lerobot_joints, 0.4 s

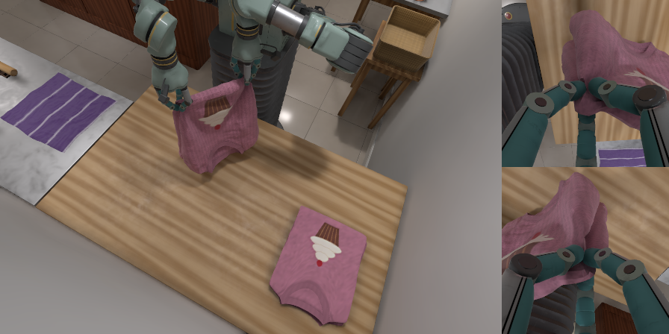R joints 119 -1 -107 47 -94 115 -79, 587 13 384, 4 7 -100, -4 -100 -7, 4, tips 0 -10 146, 3 4 147, -13 8 145. L joints 119 32 -83 112 -109 132 64, 389 136 385, 5 8 -100, 88 46 8, 5, tips 0 12 146, 3 -4 148, -14 -6 145. Torso joints 370. Base. Camera 963 391 1003, -43 -15 -89, -45 89 7
{"right_j1.pos": 119.5, "right_j2.pos": -0.8, "right_j3.pos": -106.7, "right_j4.pos": 47.2, "right_j5.pos": -94.4, "right_j6.pos": 114.6, "right_j7.pos": -79.2, "right_grip.pos": 3, "right_thumb_x.pos": 0.0, "right_thumb_y.pos": -10.3, "right_thumb_z.pos": 146.4, "right_index_x.pos": 2.6, "right_index_y.pos": 3.6, "right_index_z.pos": 147.5, "right_middle_x.pos": -13.5, "right_middle_y.pos": 7.7, "right_middle_z.pos": 145.3, "left_j1.pos": 119.3, "left_j2.pos": 31.8, "left_j3.pos": -82.9, "left_j4.pos": 112.3, "left_j5.pos": -109.4, "left_j6.pos": 131.6, "left_j7.pos": 64.1, "left_grip.pos": 4, "left_thumb_x.pos": 0.0, "left_thumb_y.pos": 12.1, "left_thumb_z.pos": 145.6, "left_index_x.pos": 3.1, "left_index_y.pos": -3.6, "left_index_z.pos": 147.6, "left_middle_x.pos": -14.0, "left_middle_y.pos": -6.2, "left_middle_z.pos": 145.3, "t1.pos": 370.4, "forward.pos": 0.0, "left.pos": 0.0, "turn_left.pos": 0.0}

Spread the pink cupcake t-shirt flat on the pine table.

{"right_j1.pos": 119.1, "right_j2.pos": -0.2, "right_j3.pos": -106.1, "right_j4.pos": 47.5, "right_j5.pos": -94.0, "right_j6.pos": 114.4, "right_j7.pos": -78.0, "right_grip.pos": 16, "right_thumb_x.pos": 0.0, "right_thumb_y.pos": 13.3, "right_thumb_z.pos": 131.3, "right_index_x.pos": -26.8, "right_index_y.pos": -15.0, "right_index_z.pos": 120.2, "right_middle_x.pos": 12.7, "right_middle_y.pos": -7.5, "right_middle_z.pos": 125.7, "left_j1.pos": 120.5, "left_j2.pos": 31.5, "left_j3.pos": -84.4, "left_j4.pos": 110.9, "left_j5.pos": -109.4, "left_j6.pos": 132.5, "left_j7.pos": 61.0, "left_grip.pos": 14, "left_thumb_x.pos": 0.0, "left_thumb_y.pos": -9.3, "left_thumb_z.pos": 132.9, "left_index_x.pos": -26.9, "left_index_y.pos": 15.0, "left_index_z.pos": 120.0, "left_middle_x.pos": 12.2, "left_middle_y.pos": 7.2, "left_middle_z.pos": 126.6, "t1.pos": 370.4, "forward.pos": -0.2, "left.pos": 0.0, "turn_left.pos": 0.0}
